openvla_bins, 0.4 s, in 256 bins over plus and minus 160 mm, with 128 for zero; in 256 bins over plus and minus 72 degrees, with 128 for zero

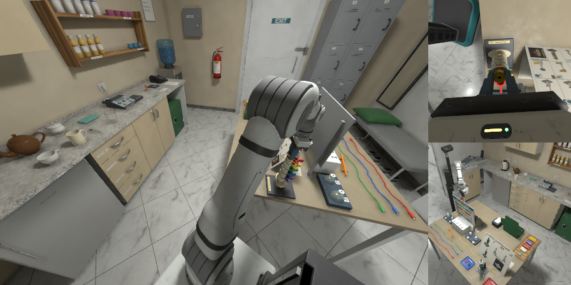R 371 58 685, 1 77 63, 15 -63 76, 23. Base. Head -52 39. Camera 743, 0 -77 -63

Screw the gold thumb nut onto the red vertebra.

127 128 128 129 193 181 0 128 128 128 128 128
